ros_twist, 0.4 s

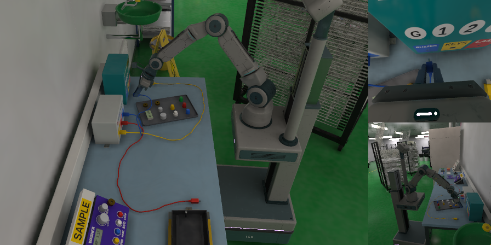R 689 -125 47, 50 4 -87, 7 -100 0, 16. Base. Camera 386 1335 1052, 2 -78 -63, -100 -5 3

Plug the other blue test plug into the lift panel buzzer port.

twist: {linear: {x: 0.009, y: 0.004, z: 0.002}, angular: {x: 0.00, y: 0.00, z: 0.00}}
gripper: {position: 0.000}
cmd_vel: {linear: {x: 0.000, y: 0.000}, angular: {z: 0.000}}
